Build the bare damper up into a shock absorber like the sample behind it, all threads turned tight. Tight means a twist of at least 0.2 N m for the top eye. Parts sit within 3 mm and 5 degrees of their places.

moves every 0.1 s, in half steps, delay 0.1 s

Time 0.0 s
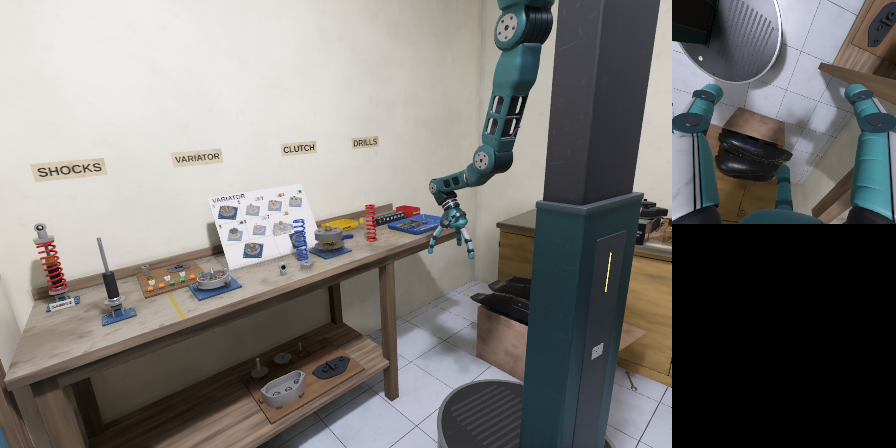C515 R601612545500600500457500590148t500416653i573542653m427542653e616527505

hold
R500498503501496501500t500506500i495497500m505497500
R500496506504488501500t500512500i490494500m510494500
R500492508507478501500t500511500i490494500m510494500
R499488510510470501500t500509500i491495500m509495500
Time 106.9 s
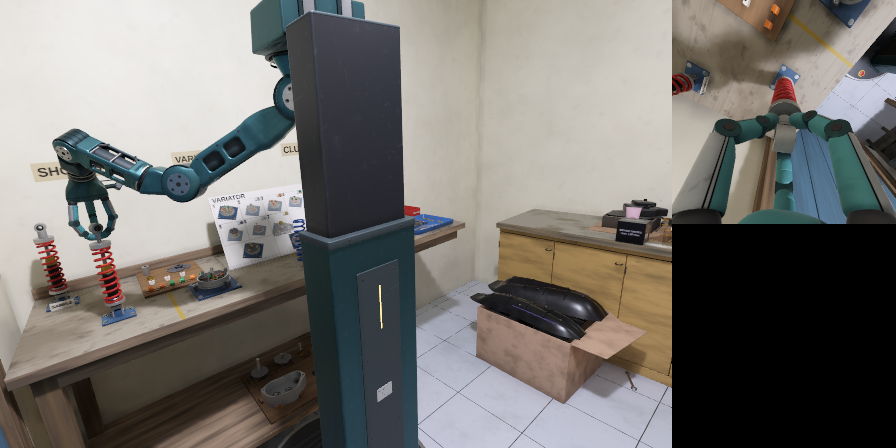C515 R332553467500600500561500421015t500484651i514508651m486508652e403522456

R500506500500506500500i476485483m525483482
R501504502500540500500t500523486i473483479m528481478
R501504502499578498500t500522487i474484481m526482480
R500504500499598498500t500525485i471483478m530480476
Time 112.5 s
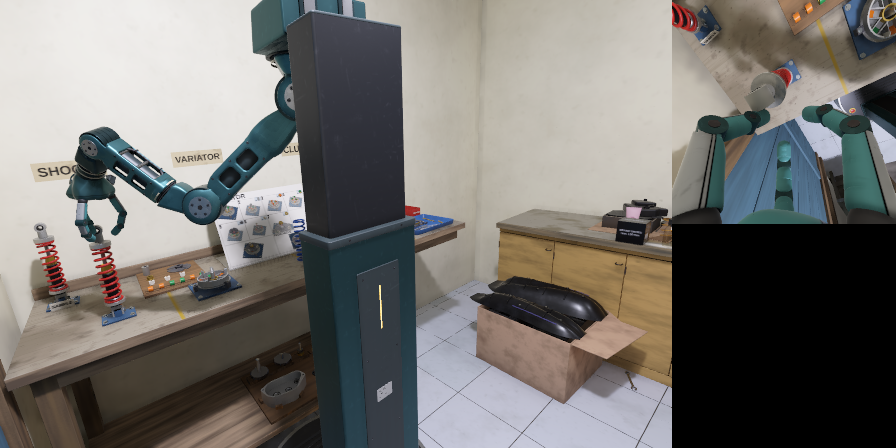C515 R338550458487599506590514458046t500472651i529517653m471516652e413536453

R505500546t500493501
R525500541t500496501
R539500519
R539498496t500503500
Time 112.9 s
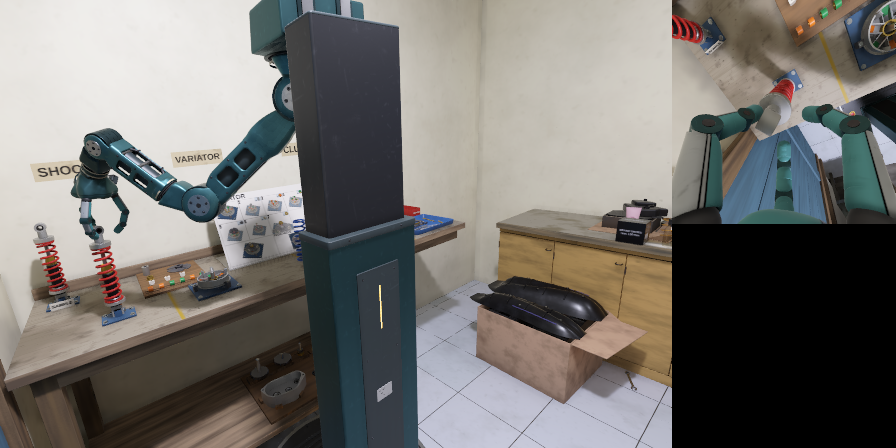C515 R339550467487599506590514458053t500462653i529517653m471516652e414537458

R530500473t500505499
R513500460t500506498
R491500457t500506498
R472500459t500504499
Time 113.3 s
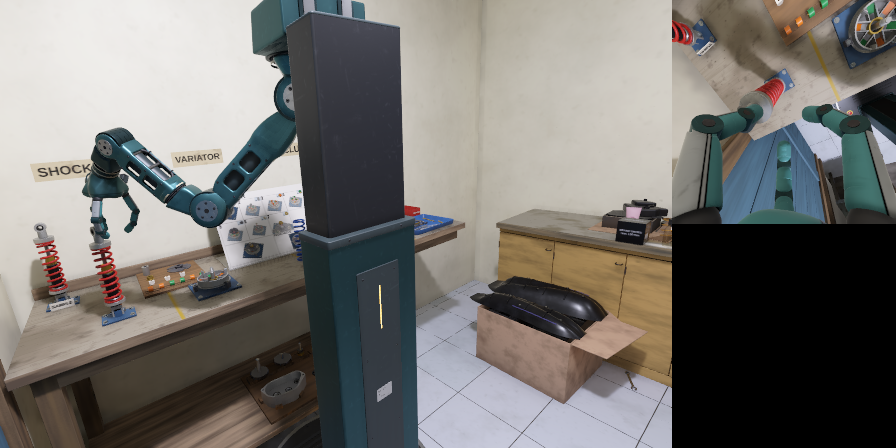C515 R344550464487599507589514457051t500465653i529517653m471516652e417539456

R458500477
R454502502t500496502
R464502529t500494502
R482502543t500493502
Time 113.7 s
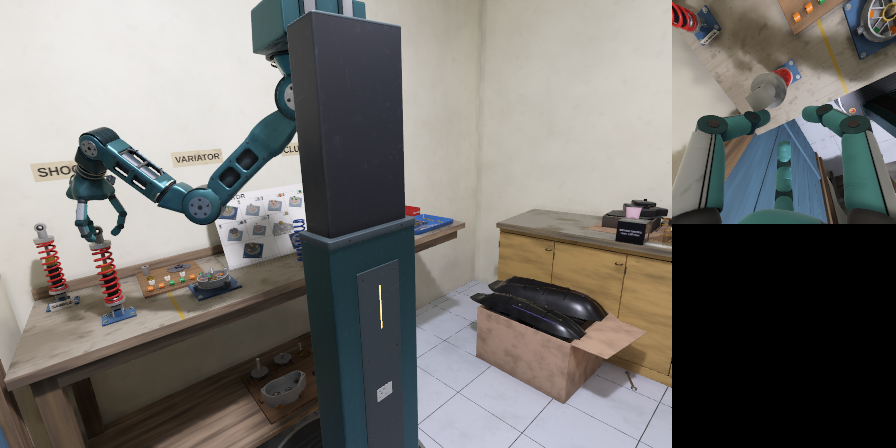C515 R338550459487599506590514458046t500473651i529517653m471516652e413536453

R506500545t500493502
R525500541
R537500520
R540498500
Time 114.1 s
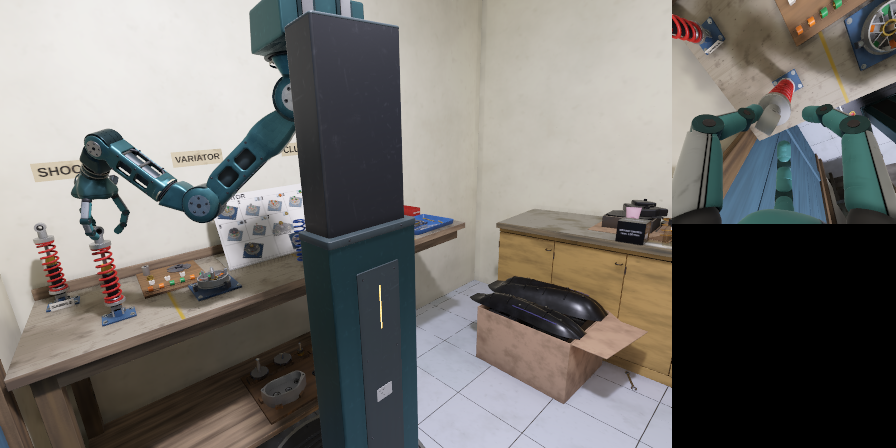C515 R338551466487599506590514458053t500462654i529517653m471516652e414536457

R530498500498500494500t500505499
R517496512496500491500t500509498
R496496518494500489500t500511497
R477498520496502491500t500505499
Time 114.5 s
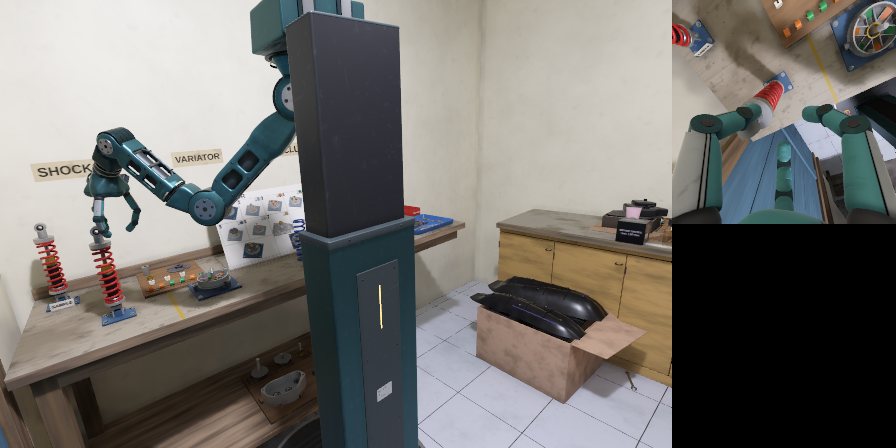C515 R344550468490599505590511458052t500464653i529517653m471516652e415538459

R461500511497502492500t500501500
R453500500497502492500
R454498485497502492500t500499500
R461496474495502494500t500499500
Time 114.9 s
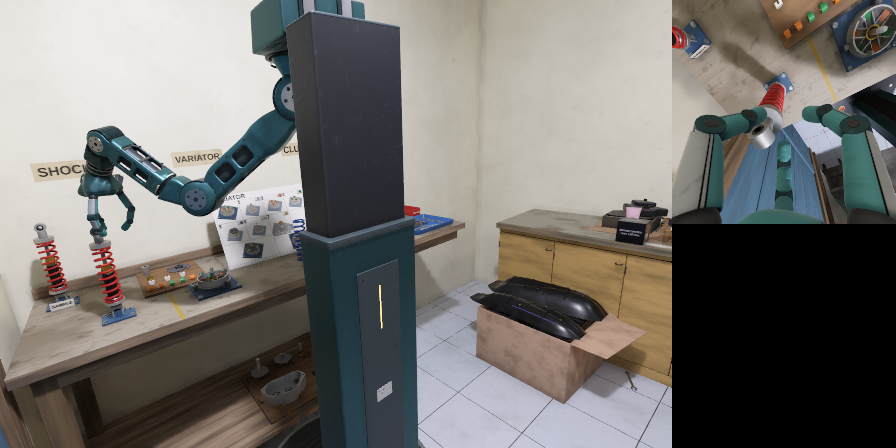C515 R336550470498600502590503456049t500468652i529517653m471516652e407529460

R477498479498502497500
R491498492
hold
hold
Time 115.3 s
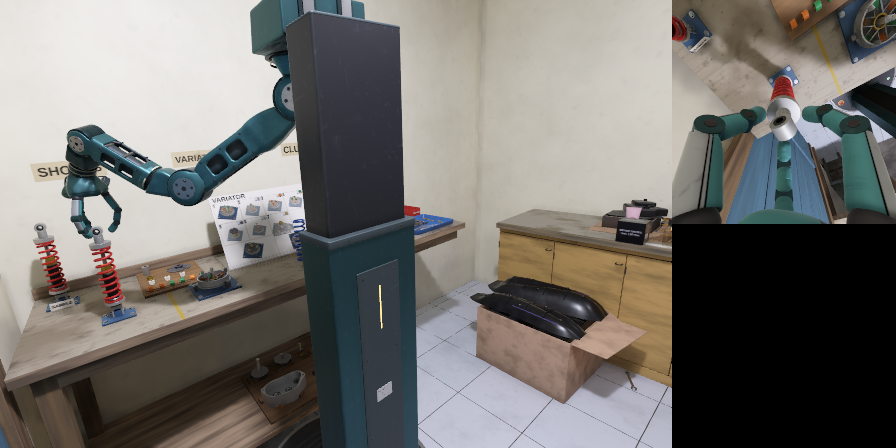C515 R332550466500600500590500455049t500467652i529517653m471516652e405525459

R500500500500522500500t500502500i497498500m502499500
R500500500500540500500t500505500i495497500m504498500
R499500498500532500500
R500500500t500505500i495497500m504498500
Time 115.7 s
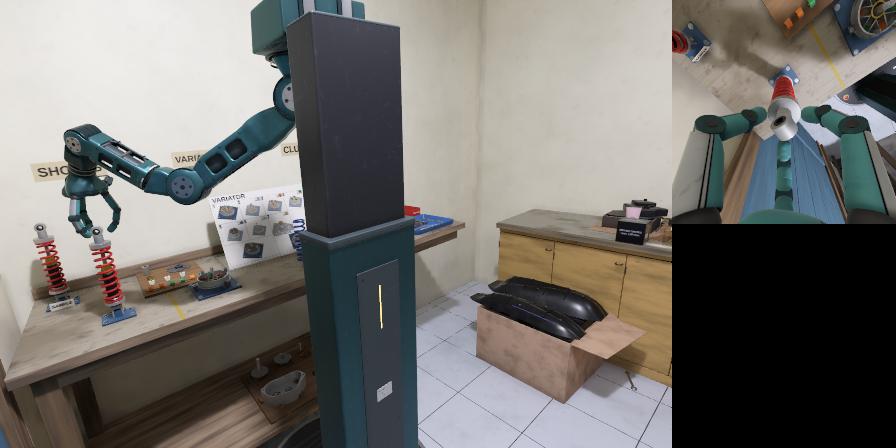C515 R332550467500600500582500443045t500469652i527515653m473516652e404524458

Rt500504500i495497500m504498500
Rt500504500m504498500
Rt500504500i495497500m504498500
Rt500504500i495497500m504498500
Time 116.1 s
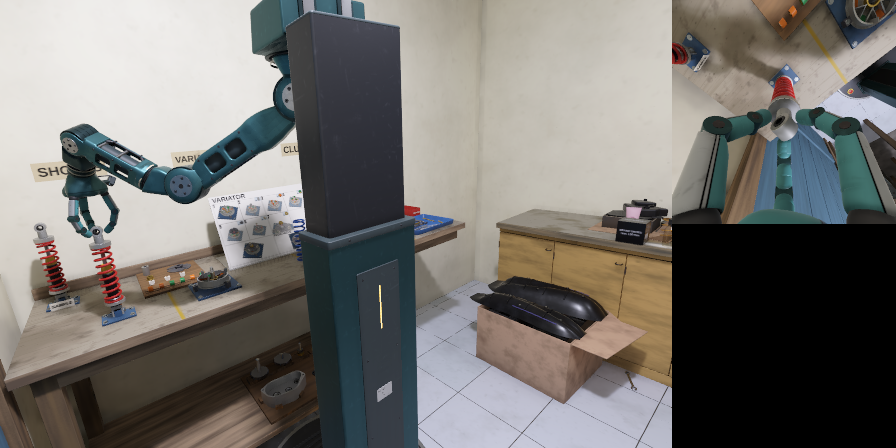C515 R332550467500600500579500439034t500475652i521512653m477513652e404523457

Rt500504500i495497500m504498500
Rt500504500i499500499m504498500
Rt500504500i500500499m504498500
Rt500504500m499500500
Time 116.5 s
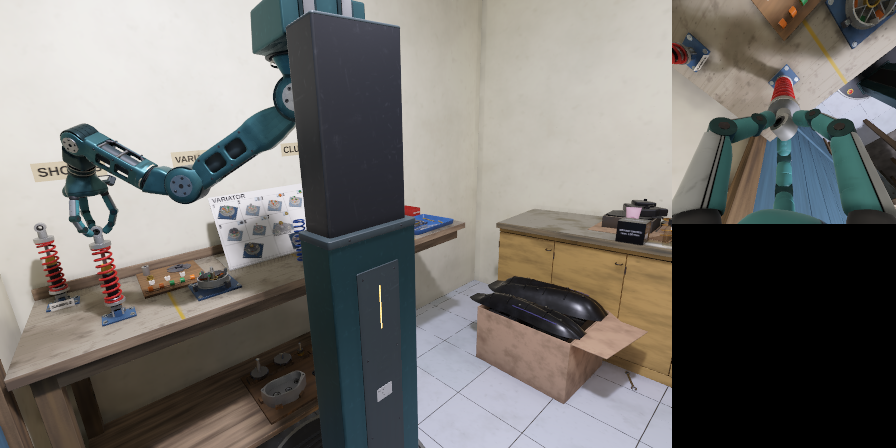C515 R332550467500600500579500439025t500480652i518510653m481511653e404523457

Rt500505498i492495497m507496497
R500500500500506500500t500516492i477487487m522487487
R500500500500538500500t500526484i466480475m534480475
R499498498500570500500t500528481i464479470m537479470
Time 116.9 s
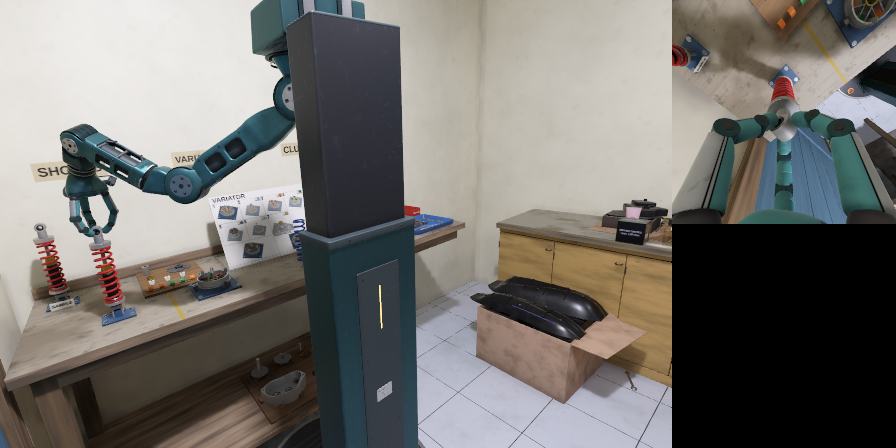C515 R333550467501600500573499432017t500485651i514508651m482510652e404522457

R493498498500588503500t500525483i467481473
R492496499501592502500t500524484i469483474m537479469
R492496499501594502500t500523485i469483475m537479470
R491494502501588502500m536479471
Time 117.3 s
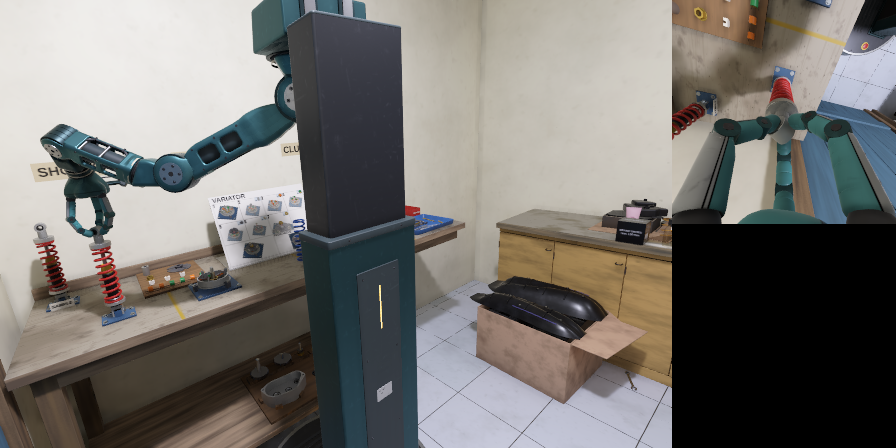C515 R333551467501600500527499404016t500486650i513507651m483510652e400516454

R492494503501558502500
hold
R492494503501508502500i468483474
Ri468483474
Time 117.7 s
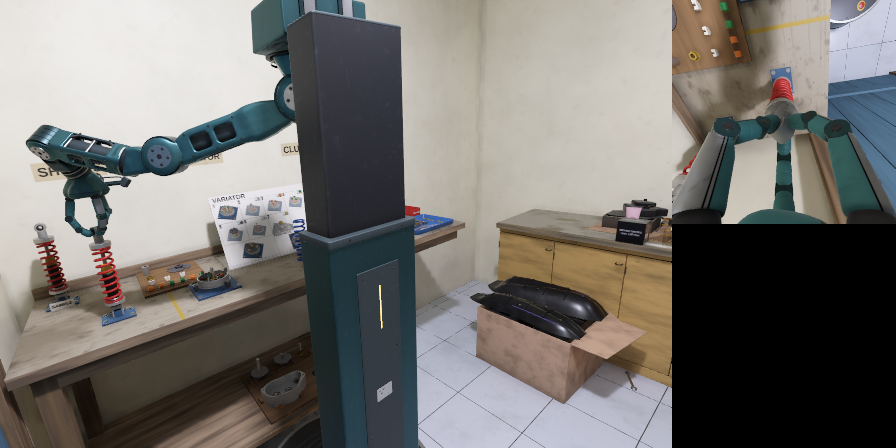C515 R333551466501600499495500400016t500486650i513507651m483510652e396505454

Ri468484474
Rt500518490i475487483m529483480
Rt500506497i491495495m511494495
Rt500499500i501500500m500500501
R492492506501502502500m499500500
R494492505501500502500t500499499i501500499m499501499
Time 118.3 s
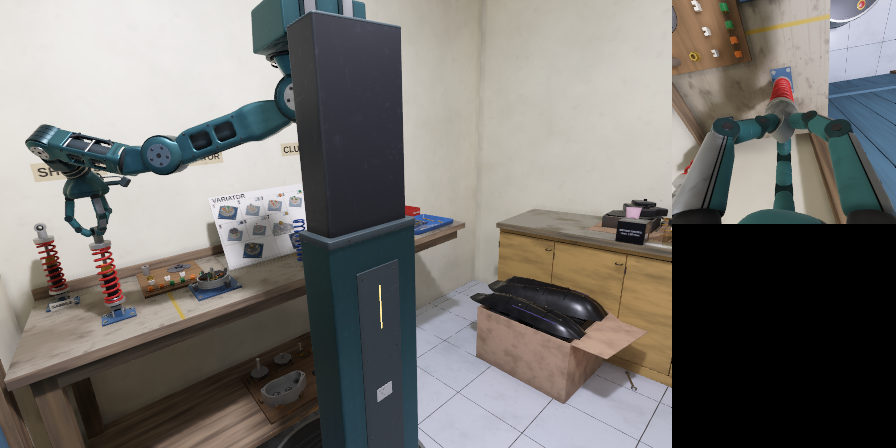C515 R333550466500600500494500400020t500483651i515509652m482511653e396504454

R494494505501498502500t500499499i500500499m499501499
R495490504501496502500t500495499i505503499m496502499
R497476502504488499500t500486501i511506500m490506500
R500460500507478500500t500483502i516509500m487507500
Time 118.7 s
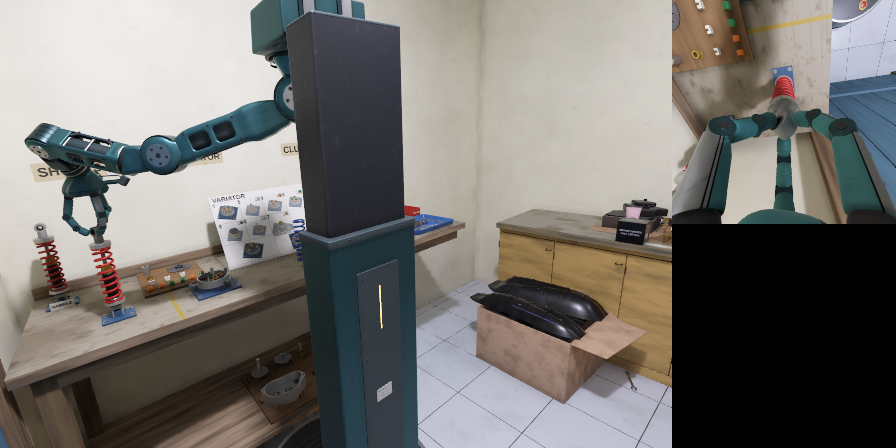C515 R332549467500600500496500400027t500480650i519511652m479512652e396505454

R502448499510472500500t500488502i511506501m492505501
R505444496511468502500i505503501
R516440488510466503500
R532440479510466503500
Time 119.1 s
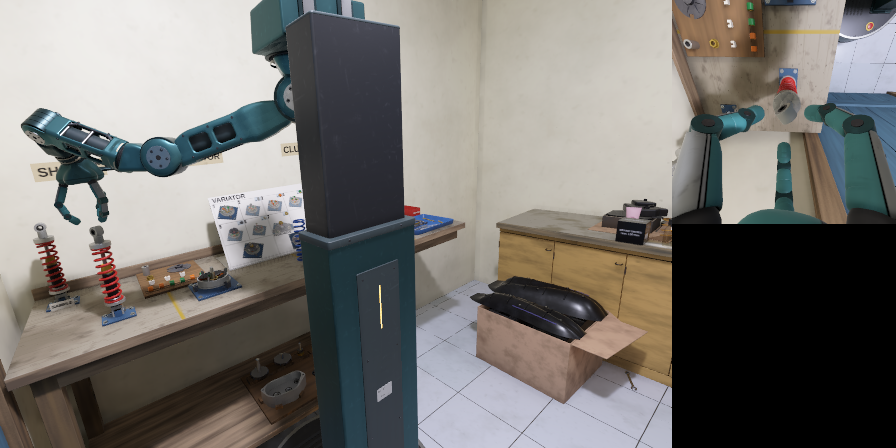C515 R332538466498600507517508402056t500464652i532518653m469518653e397508451

R550454470510468503500
R561470462510468503500
R558486464510468503500
R545494474508468501500
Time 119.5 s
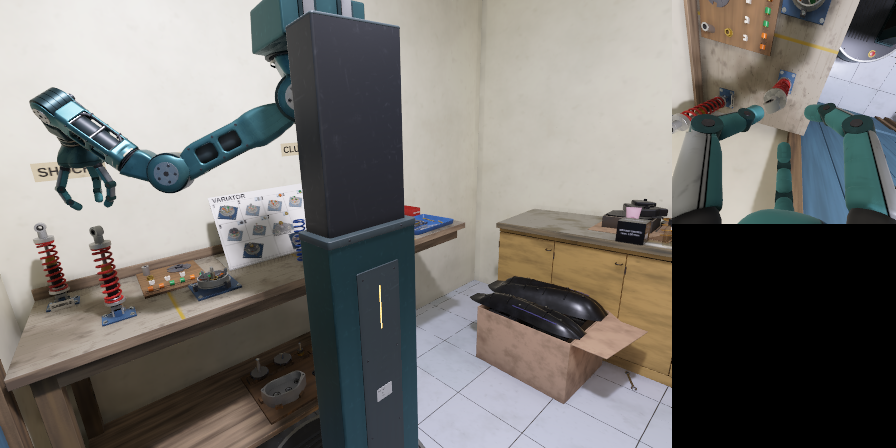C515 R342529460493599513539515409056t500464652i531518653m469518653e403519445

R525500487506480501500
hold
hold
hold
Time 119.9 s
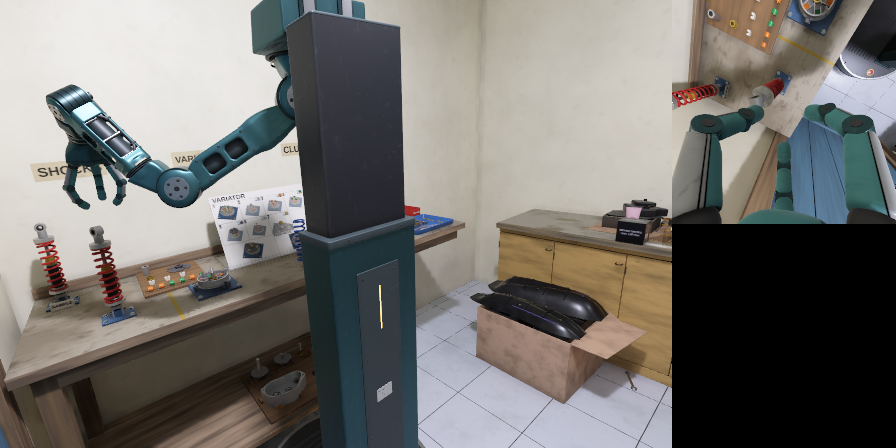C515 R347529458490598516550518415056t500464652i531518653m469518653e406523443

hold
hold
hold
hold
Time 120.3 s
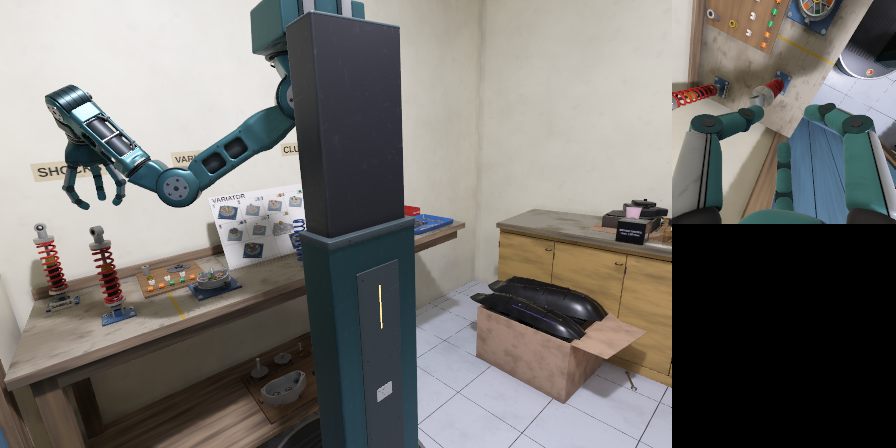C515 R347529458491598515549518415056t500464652i531518653m469518653e405523444

R499500498
hold
hold
hold
hold
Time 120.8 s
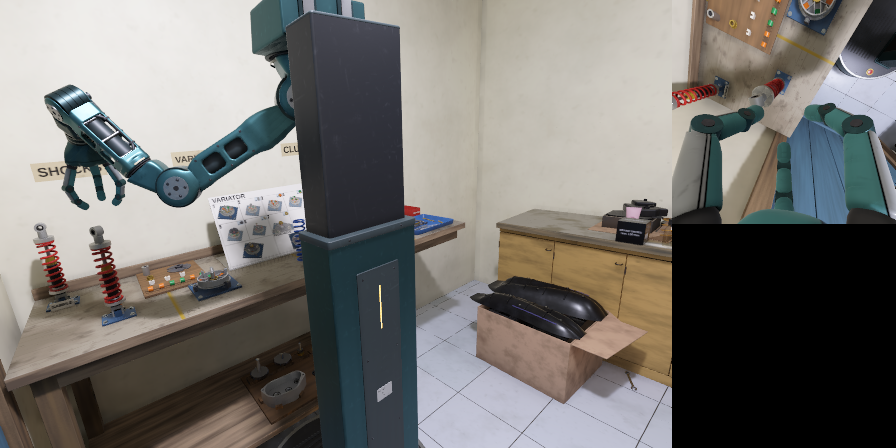C515 R346529457491598515549518415056t500464652i531518653m469518653e405523443

hold
hold
hold
hold
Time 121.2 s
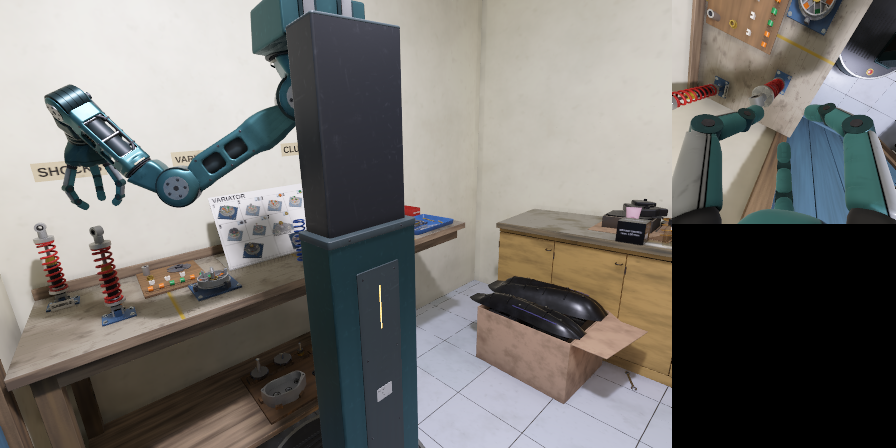C515 R347529457491598515549518415056t500464652i531518653m469518653e405523443

hold
hold
hold
hold
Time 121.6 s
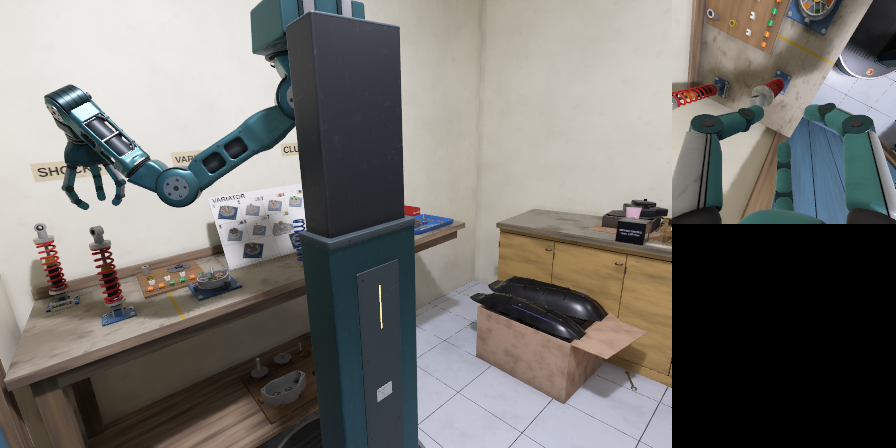C515 R347529457491598515549518415056t500464652i531518653m469518653e405523443

done
